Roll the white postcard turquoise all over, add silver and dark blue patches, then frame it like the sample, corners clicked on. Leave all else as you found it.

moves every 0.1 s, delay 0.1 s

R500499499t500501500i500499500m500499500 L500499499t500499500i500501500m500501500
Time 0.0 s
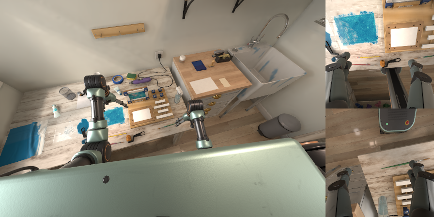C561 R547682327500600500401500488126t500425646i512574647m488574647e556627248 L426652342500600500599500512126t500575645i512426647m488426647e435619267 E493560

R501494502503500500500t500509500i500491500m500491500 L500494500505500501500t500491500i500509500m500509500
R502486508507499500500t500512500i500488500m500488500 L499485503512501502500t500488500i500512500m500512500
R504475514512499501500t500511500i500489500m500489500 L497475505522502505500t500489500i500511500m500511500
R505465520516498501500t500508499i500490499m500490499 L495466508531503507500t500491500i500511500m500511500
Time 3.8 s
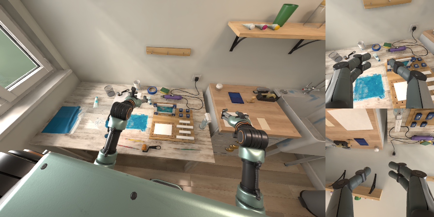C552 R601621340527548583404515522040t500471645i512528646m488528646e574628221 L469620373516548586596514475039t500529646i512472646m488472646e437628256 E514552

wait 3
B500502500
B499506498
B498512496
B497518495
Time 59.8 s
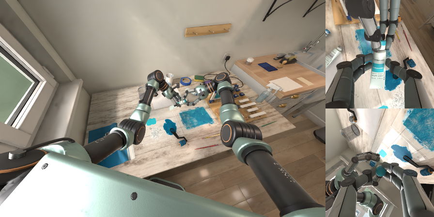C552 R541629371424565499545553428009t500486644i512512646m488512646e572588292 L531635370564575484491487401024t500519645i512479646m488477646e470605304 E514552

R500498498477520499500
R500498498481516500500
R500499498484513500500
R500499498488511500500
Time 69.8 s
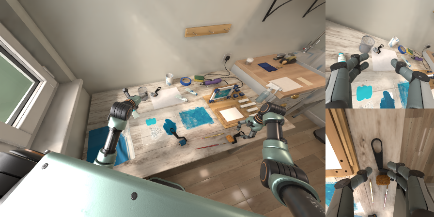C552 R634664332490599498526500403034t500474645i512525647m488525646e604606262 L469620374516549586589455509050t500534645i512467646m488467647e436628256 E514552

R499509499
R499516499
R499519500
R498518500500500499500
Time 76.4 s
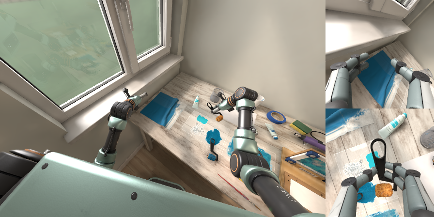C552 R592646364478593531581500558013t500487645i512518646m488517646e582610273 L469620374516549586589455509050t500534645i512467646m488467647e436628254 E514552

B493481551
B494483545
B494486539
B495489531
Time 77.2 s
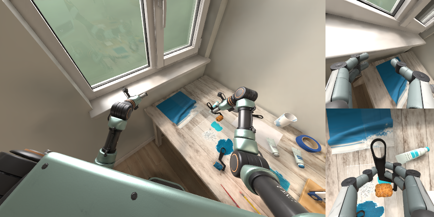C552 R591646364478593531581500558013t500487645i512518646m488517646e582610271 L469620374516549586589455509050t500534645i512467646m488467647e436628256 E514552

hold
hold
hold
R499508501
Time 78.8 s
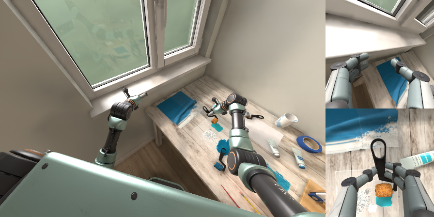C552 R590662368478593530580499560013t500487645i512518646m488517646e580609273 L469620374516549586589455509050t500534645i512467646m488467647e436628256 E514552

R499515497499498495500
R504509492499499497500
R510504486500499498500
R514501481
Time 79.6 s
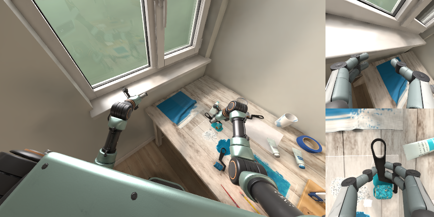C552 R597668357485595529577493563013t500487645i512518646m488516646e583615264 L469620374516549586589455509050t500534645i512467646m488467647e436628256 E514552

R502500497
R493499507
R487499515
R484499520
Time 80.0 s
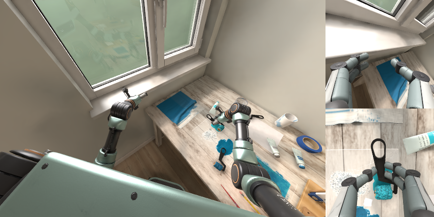C552 R597668358485595529577493563013t500487645i512517646m488516646e581614266 L469620374516549586589455509050t500534645i512467646m488467647e436628257 E514552

R484499519
R486499516
R491499511
R500499500
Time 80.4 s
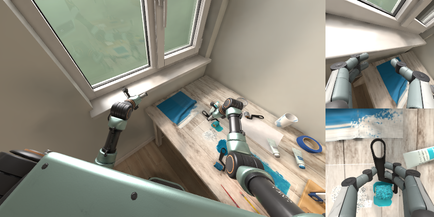C552 R591668366485595528577493563013t500487645i512517646m488516646e578610272 L469620374516549586589455509050t500534645i512467646m488467647e436628256 E514552

R508499487
R513500480501500500500
R516500479
R515499480501500500500
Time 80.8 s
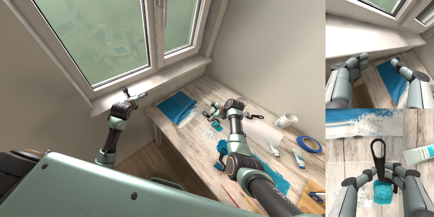C552 R594668362485595529577493563013t500486645i512517646m488516646e580613268 L469620374516549586589455509050t500534645i512467646m488467647e436628256 E514552

R513499482
R506500491501500499500
R497500502
R490499511501500499500
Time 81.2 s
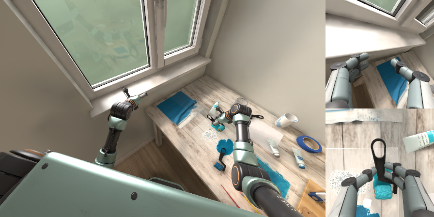C552 R598668355486594530577492563013t500486645i512517646m488516646e583616262 L469620374516549586589455509050t500534645i512467646m488467647e436628257 E514552

R486499517501500499500
R484499519501500499500
R484499518502500499500
R488499513502500498500
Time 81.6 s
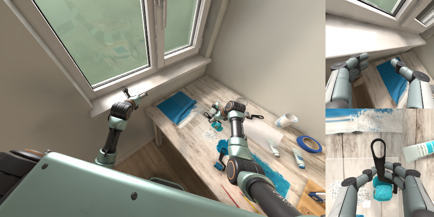C552 R593668363487594531577490563013t500486645i512517646m488516646e578613269 L469621374516549586589455509050t500534645i512467646m488467647e436628256 E514552

R493499506
R502499496
R511500485501500500500
R515500480
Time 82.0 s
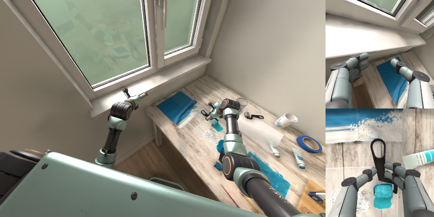C552 R591668365489594532577488563013t500486645i512517646m488516646e577613269 L469621374516549586589455509050t500534645i512467646m488467647e436628256 E514552

R515499479501500499500
R514499480
R512500483
R503500494
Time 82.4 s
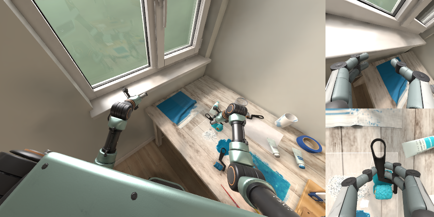C552 R598668356490594533577486562013t500486645i512517646m488516646e581618260 L469620374516549586589455509050t500534645i512467646m488467647e436628256 E514552

R495500506
R488500515500500501500
R485499519
R485499520500500501500
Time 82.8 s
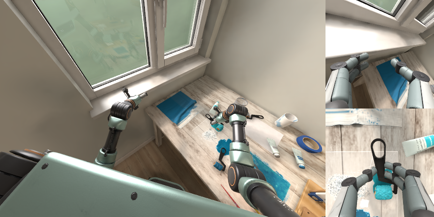C552 R596668358490594533577487563013t500486645i512517646m488516646e579617263 L469620374516549586589455509050t500534645i512467646m488467647e436628257 E514552

R486499518
R491499511500500501500
R497499503500500501500
R506499492500500501500
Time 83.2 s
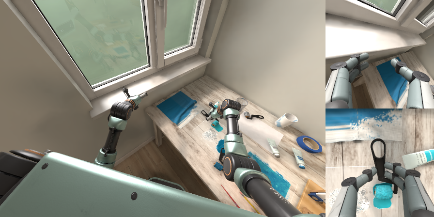C552 R590668366488594532577488563013t500486645i512517646m488516646e577612270 L469621374516549586589455509050t500534645i512467646m488467647e436628256 E514552

R513499483499500501500
R516500479499500502500
R515500481
R509500488500500501500
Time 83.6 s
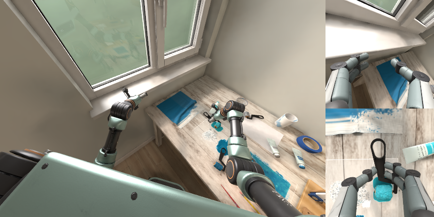C552 R596668359487594530577491563013t500486645i512517646m488516646e581615264 L469620374516549586589455509050t500534645i512467646m488467647e436628256 E514552

hold
R500499499
hold
hold
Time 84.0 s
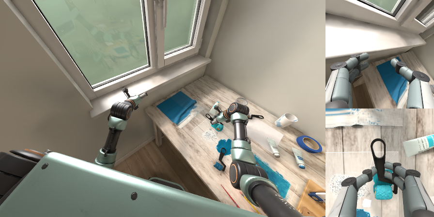C552 R597668357486594530577491563013t500486645i512517646m488516646e582616263 L469620374516549586589455509050t500534645i512467646m488467647e436628256 E514552

R503500495
R508500490500500501500
R505500494
R495499506499500501500
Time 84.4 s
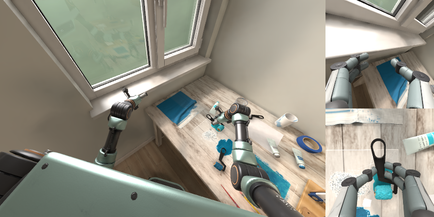C552 R599668355486594530577492563013t500486645i512517646m488516646e583616262 L469620374516549586589455509050t500534645i512467646m488467647e436628256 E514552

R488499515499500501500
R484499519
R484499519500500501500
R485499518
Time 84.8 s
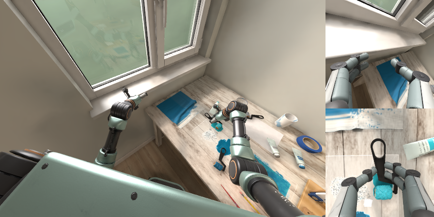C552 R595668360485595529577494563013t500486645i512517646m488516646e581613267 L469621374516549586589455509050t500534645i512467646m488467647e436628256 E514552

R491499512500500501500
R498499502500500501500t500528485m500477490
R506499492500500501500
R512499484499500502500
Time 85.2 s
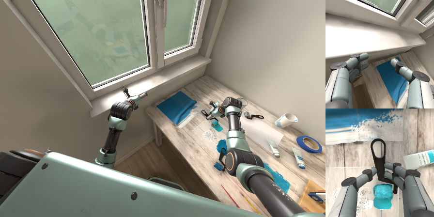C552 R591668366483595528577495563013t500486645i512517646m488516646e579610272 L469620374516549586589455509050t500534645i512467646m488467647e436628256 E514552

R515499480
R516499479
R514499482499500501500
R510499487499500502500
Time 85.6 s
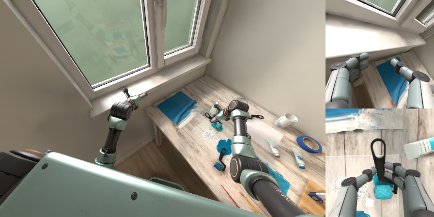C552 R597668357482595527578497563013t500486645i512517646m488516646e584614265 L469620374516549586589455509050t500534645i512467646m488467647e436628256 E514552

R502499498
R493499509500500501500
R486499517499500501500
R485499519
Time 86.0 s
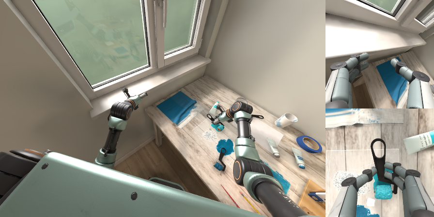C552 R598668357480594526578499563013t500486645i512517646m488516646e584613267 L469620374516549586589455509050t500534645i512467646m488467647e436628257 E514552

R485499519500500501500
R486499517500500501500
hold
R501499497
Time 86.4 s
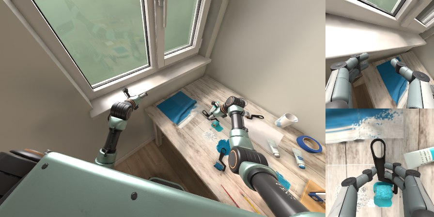C552 R591668366479595524578501563013t500486645i512517646m488516646e581607275 L469620374516549586589455509050t500534645i512467646m488467647e436628256 E514552

R508499487
R513499481501500500500
R515500479
R515500479501500500500
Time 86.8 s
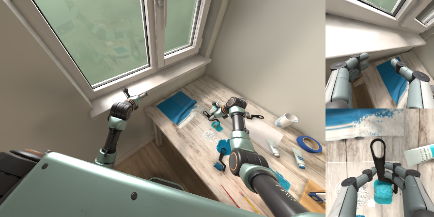C552 R595668361479595525578500563013t500486645i512517646m488516646e583611269 L469620374516549586589455509050t500534645i512467646m488467647e436628256 E514552

R512499484
R506500490501500499500
R498500501
R490500512501500499500
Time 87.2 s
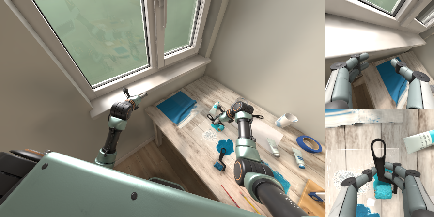C552 R599668355480595526578499563013t500486645i512517646m488516646e585614265 L469620374516549586589455509050t500534645i512467646m488467647e436628256 E514552

R485499518501500499500
R483499519501500499500
R485499518501500499500
R487500515501500499500
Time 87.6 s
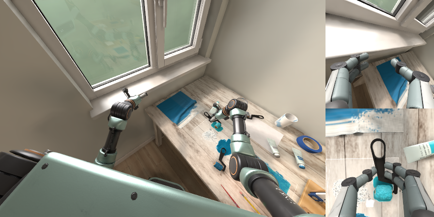C552 R594668362482595527578497563013t500486645i512517646m488516646e581611270 L469621374516549586589455509050t500534645i512467646m488467647e436628256 E514552

R494500506501500499500
R503499493501500499500
R511500483
R515499480501500500500
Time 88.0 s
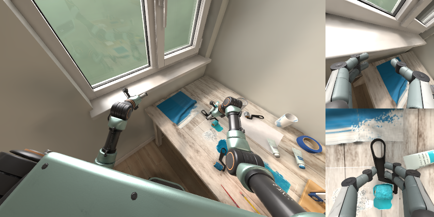C552 R591668365483595527577495563013t500486645i512517646m488516646e579610272 L469621373516549586589455509050t500534645i512467646m488467647e436628256 E514552

R515499479501500500500
R515500480501500499500
R510500486
R502500495i500475487m500478491
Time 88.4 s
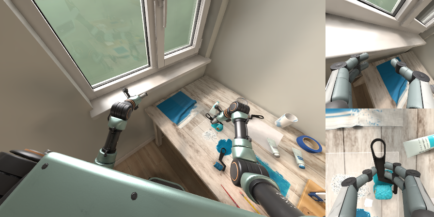C552 R598668357484595529577494563013t500486645i512517646m488516646e583615264 L469620374516549586589455509050t500534645i512467646m488467647e436628256 E514552

R495500505
R489500514
R485499519
R484499519
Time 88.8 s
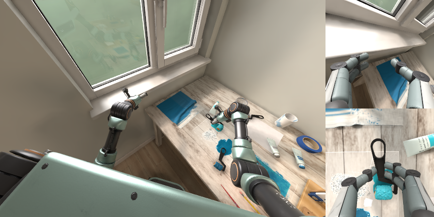C552 R596668359484595528577494563013t500486645i512517646m488516646e582614266 L469620374516549586589455509050t500534645i512467646m488467647e436628257 E514552

R485499518
R488499515
R491499510
hold
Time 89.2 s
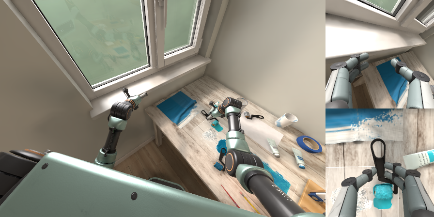C552 R590668366484595528577494563013t500486645i512517646m488516646e578610273 L469620374516549586589455509050t500534645i512467646m488467647e436628256 E514552

hold
hold
hold
R500490499
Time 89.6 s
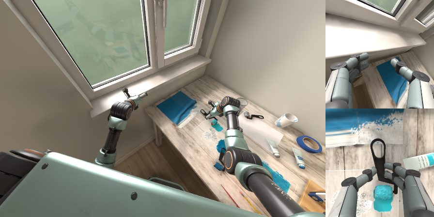C552 R589668368485595528577494563013t500486645i512517646m488516646e577609274 L469620374516549586589455509050t500534645i512467646m488467647e436628256 E514552

R500479499
R500470499
R501466496
R505471488500497500500
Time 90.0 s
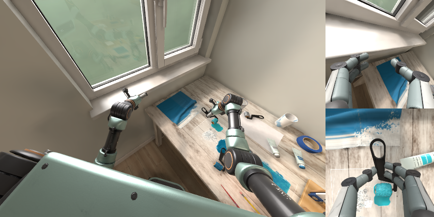C552 R589659367484595529577494563013t500486645i512517645m488516646e578610273 L469620374516549586589455509050t500534645i512467646m488467647e436628256 E514552

R510480479500494500500
R517488468500491500500
R521491458499487500500
R524493451499485500500
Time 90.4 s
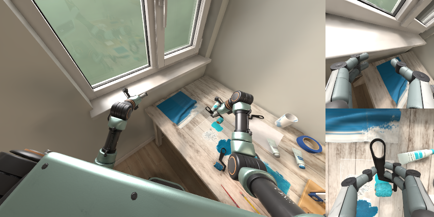C552 R594652359482594528572493569013t500486645i512517645m488516646e582613268 L469620373516549586589455509050t500534645i512467646m488467647e436628256 E514552

R525492449500485500500
R526492447500485500500
R525492449499485501500
R521493457499487501500
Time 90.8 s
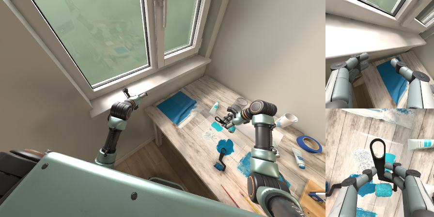C552 R604648337477595523555493583013t500486645i512517645m488516646e596616250 L469620374516549586589455509050t500534645i512467646m488467647e436628256 E514552

R517494464500489501500
R512496473500492501500
R508497481500495500500
R504498491500497500500
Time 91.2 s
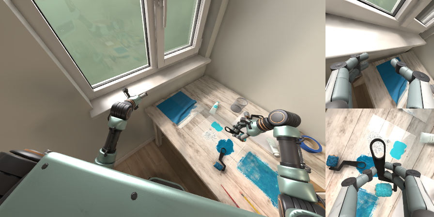C552 R611646321473594519540494591013t500486645i512517645m488516646e610612236 L469620374516549586589455509050t500534645i512467646m488467647e436628257 E514552

hold
hold
hold
B500500499
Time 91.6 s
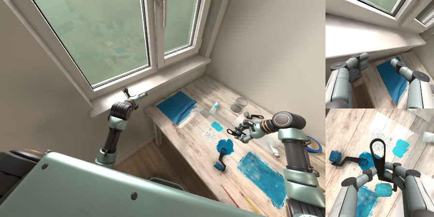C552 R613646319472594518538494592013t500486645i512517645m488516646e612611234 L469620374516549586589455509050t500534645i512467646m488467647e436628257 E514552

B497498492
B492494479
B486489464
B481485451
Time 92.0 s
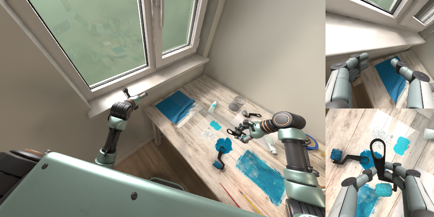C552 R613646319472595517538494592013t500486645i512517645m488516646e612611233 L469621373516549586589455509050t500534645i512467646m488467647e437628255 E514552

B477483441
B474482433
B473481430
B473481430
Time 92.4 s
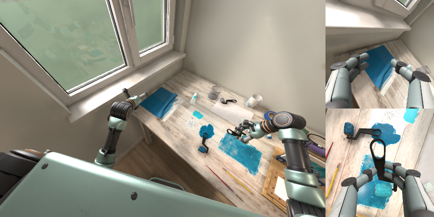C552 R612646319472594518538494592013t500486645i512517645m488516646e611611233 L468620373516549586589455509050t500534645i512467646m488467647e435628256 E514552

B474481430
B476483437
B481486448
B485489460
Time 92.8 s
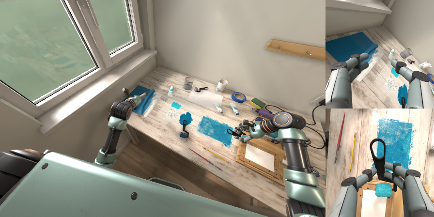C552 R612646319472594518538494592013t500486645i512517645m488516646e612611231 L468620374515548586589455509050t500534645i512467646m488467647e436628257 E514552

B490492473
B496497488
hold
hold
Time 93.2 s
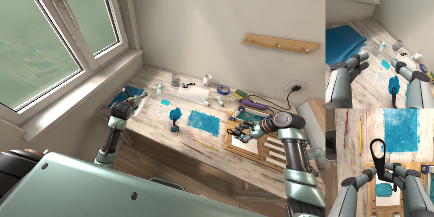C552 R612646320472594518538494592013t500486645i512517645m488516646e611611235 L468620374515548586589455509050t500534645i512467646m488467647e435628258 E514552

hold
hold
hold
hold
